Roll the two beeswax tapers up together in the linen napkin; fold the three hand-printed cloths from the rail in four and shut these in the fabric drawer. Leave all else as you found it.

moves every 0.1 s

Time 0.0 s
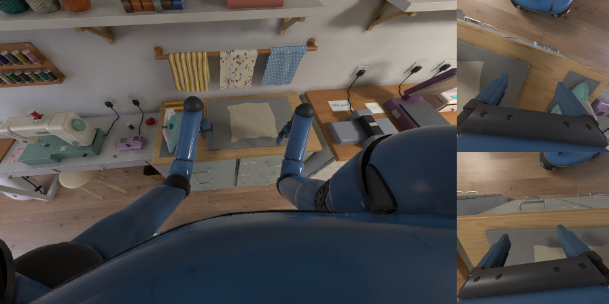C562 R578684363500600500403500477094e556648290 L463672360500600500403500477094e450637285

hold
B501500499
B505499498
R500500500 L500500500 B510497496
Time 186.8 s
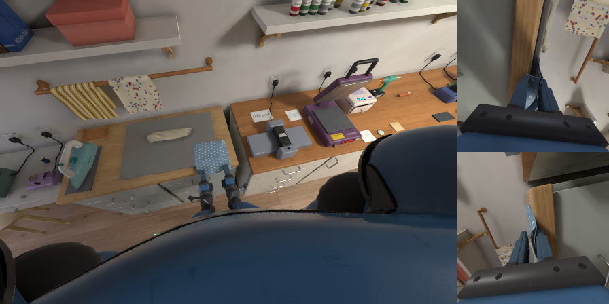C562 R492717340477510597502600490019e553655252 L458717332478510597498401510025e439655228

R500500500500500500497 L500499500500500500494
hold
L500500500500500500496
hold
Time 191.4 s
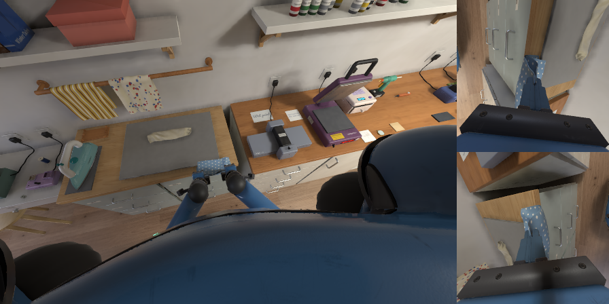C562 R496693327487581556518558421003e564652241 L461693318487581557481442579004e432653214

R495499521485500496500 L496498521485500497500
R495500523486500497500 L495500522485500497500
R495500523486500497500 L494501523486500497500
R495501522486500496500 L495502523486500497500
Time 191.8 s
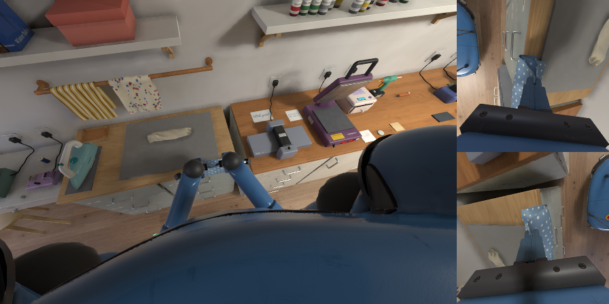C562 R494693336491592537521538410003e549655254 L458693328492592537479462590004e441655231

R495505521487500496500 L496505521487500497500
R495509520488500497500 L495508519488500497500
R496513518488500497500 L496513517488500497500
R497517516488500497500 L497518516488500498500
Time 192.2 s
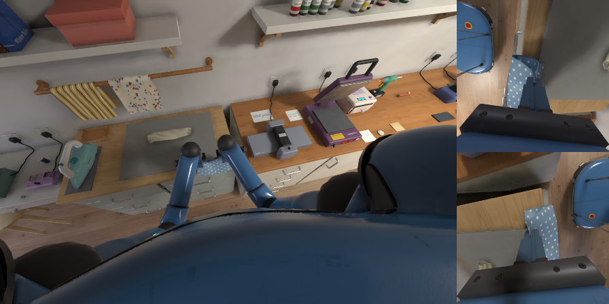C562 R492697345496598518523518404003e538654269 L457697337497598518478481596004e445653248

R497520514489500498500 L497520514489500498500
R497520511489501498500 L497520512489500497500
R498518508490500498500 L497518509490500498500
R499516507492500498500 L498516506492500498500
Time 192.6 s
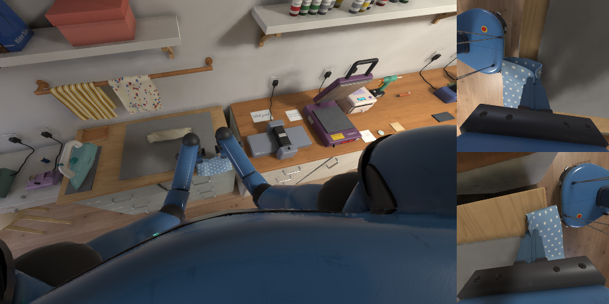C562 R491706350500600501523501403003e532650281 L455706342500600501478499597004e445650262

R499513504494500498500 L499513504494500498500
R499509502496500499500 L500509502496500499500
L500504500
R501502500
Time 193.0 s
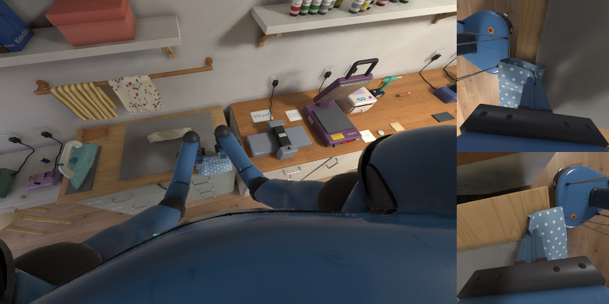C562 R490710352501600494523494403003e530648286 L455710344502600495478506597004e445648267

hold
hold
hold
R500495498503500500500 L500496500502500501500
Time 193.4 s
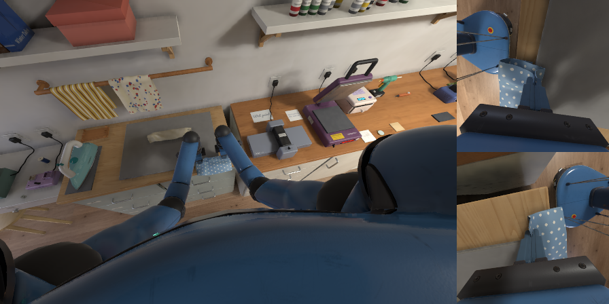C562 R490710352501600494523494403003e529648286 L455710344502600495478505597004e445648267

R501488496507500501500 L500489498506499502500
R501483494509500502500 L501483495509499503500
R501478492511500502500 L502478492511500503500
R501475490512500502500 L501476490512500503500
